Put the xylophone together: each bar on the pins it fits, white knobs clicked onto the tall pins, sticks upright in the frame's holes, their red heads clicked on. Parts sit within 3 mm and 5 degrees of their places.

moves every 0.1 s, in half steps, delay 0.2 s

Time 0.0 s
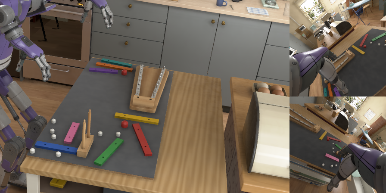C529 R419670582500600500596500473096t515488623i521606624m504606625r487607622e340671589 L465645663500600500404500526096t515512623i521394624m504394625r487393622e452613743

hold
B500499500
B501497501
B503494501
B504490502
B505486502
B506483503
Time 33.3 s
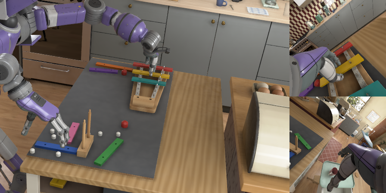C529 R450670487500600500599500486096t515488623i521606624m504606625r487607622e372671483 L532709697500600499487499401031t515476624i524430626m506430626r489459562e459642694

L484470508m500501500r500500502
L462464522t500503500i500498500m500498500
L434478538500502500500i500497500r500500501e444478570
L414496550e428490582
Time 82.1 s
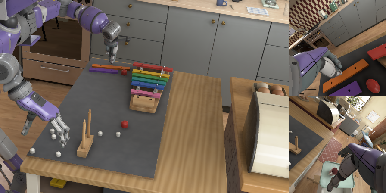C529 R450670487500600500599500486096t515488623i521606624m504606625r487607622e372671483 L483712724500600500505500400003t515462624i524444625m506444625r490460566e416649728

Lt500512500i500489500m500489500
hold
hold
L500512500i500499500
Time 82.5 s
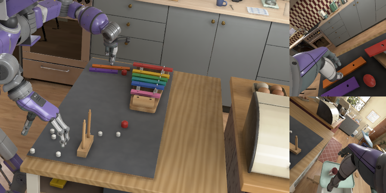C529 R450670487500600500599500486096t515488623i521606624m504606625r487607622e372671483 L483712721500600500505500400031t515476624i524431625m506430625r490460566e417649727

L500526498
L500528498
L500524500
L500514500
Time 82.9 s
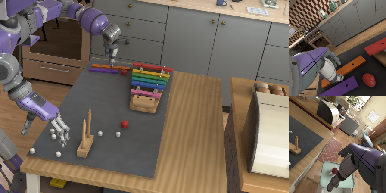C529 R450670487500600500599500486096t515488623i521606624m504606625r487607622e371671483 L483716721500600500505500400033t515477624i524430625m506430625r490460566e418650727

L500504500
hold
Lt500495500i500505500m500505500
hold
Lt500495500i500505500m500505500
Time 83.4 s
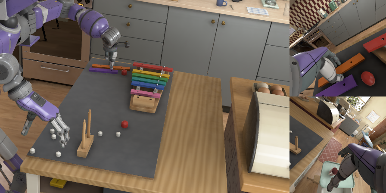C529 R450670487500600500599500486096t515488623i521606624m504606625r487607622e371671483 L483718721500600500505500400030t515476624i524431625m506431625r490460566e419650727

Lt500501500i500505500m500505500
Lt500497499i500501499m500502499r500500499
Lt501491498i499502499m500502499r500500497
hold
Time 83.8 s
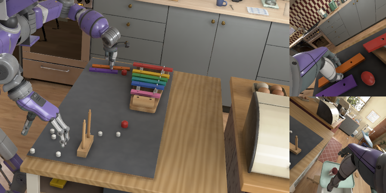C529 R450670487500600500599500486096t515488623i521606624m504606625r487607622e371671483 L483718721500600500505500400025t515475625i524435626m506435626r490460566e419650727

Lm500503499r500500497
Li500504499r500500497
Lr500500497
Lr500500497
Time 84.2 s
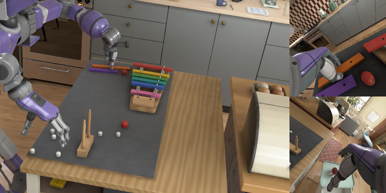C529 R450670487500600500599500486096t515488623i521606624m504606625r487607622e371671483 L483718721500600500505500400023t515473624i524434625m506434625r490460563e419650727

L500486500
L500460500t500493498r500499498
L500432500
L502408500
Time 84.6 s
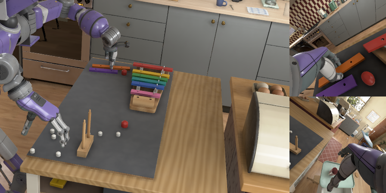C529 R450670487500600500599500486096t515488623i521606624m504606625r487607622e372671483 L483716721500600500505500400023t515473624i524434625m507434625r490460559e418650727

L520410494500502500500r500499499e514480496
Re498498500 L552430486500506500500e542472484
L580462478500508500500e568472472
L592494476500510500500e578480462
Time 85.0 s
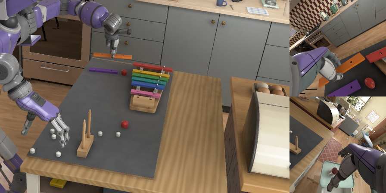C529 R450669487500600500599500486096t515488623i521606624m504606625r487607622e371670483 L486697720501600500504500400023t515473624i524434625m507434625r490458558e421645726

L600510474500510500500
L604518472502512500500
L602518472502512500500
L600516474500512498500e572498438
